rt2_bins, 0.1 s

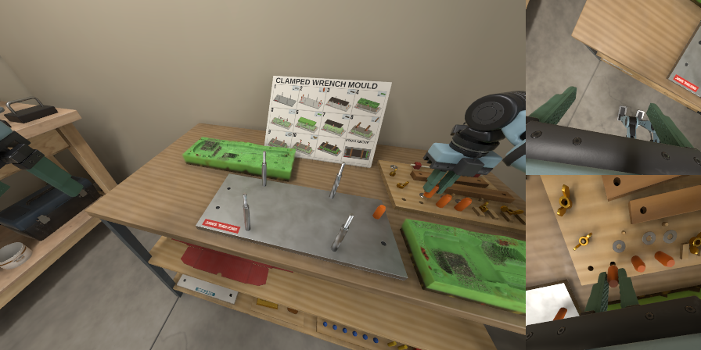R 570 -466 76, 0 -1 -100, -24 -97 1, 16. L 425 363 217, 21 1 -98, 1 -100 -1, 110. Base. Head 0 40. Camera 226 0 410, 77 0 -64, 0 -100 0

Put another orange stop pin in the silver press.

0 124 133 136 128 128 128 254 128 128 128 128 128 128 0 128 128 128 128 128
